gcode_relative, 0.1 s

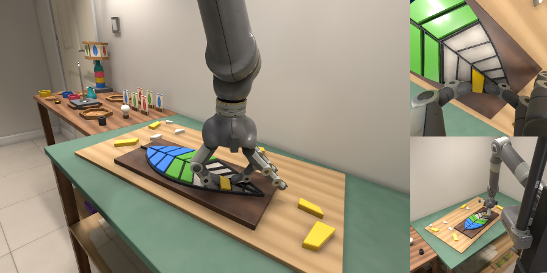R 552 108 44, 7 5 -100, 97 -24 6, 24, tips 0 -25 158, 30 123 159, 0 22 160, -30 123 159. Base. Camera 356 -275 339, 31 87 -39, 95 -31 6

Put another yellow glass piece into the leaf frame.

G91 G1 X3.9 Y-2.1 Z6.7 A0.0 B0.0 C1.3 S23.4
